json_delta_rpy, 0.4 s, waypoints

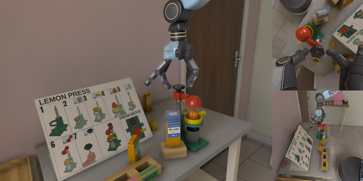R 728 59 247, 0 0 -100, 50 86 0, 58, tips 0 -42 176, 30 125 157, 0 39 178, -30 124 157. Base. Camera 80 383 456, 93 -21 -30, -24 -97 -8

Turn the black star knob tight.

{"arm": {"position": {"x": -0.4, "y": -0.4, "z": -0.5}, "rotation": {"roll": 0.1, "pitch": 0.2, "yaw": 45.1}, "thumb": {"thumb_x": 0.0, "thumb_y": 0.1, "thumb_z": 0.1}, "index": {"index_x": 0.0, "index_y": 0.4, "index_z": 0.2}, "middle": {"middle_x": 0.0, "middle_y": -0.1, "middle_z": 0.1}, "ring": {"ring_x": 0.0, "ring_y": -0.2, "ring_z": 0.7}}, "base": {"forward": -0.3, "left": 0.0, "turn_left": 0.0}}
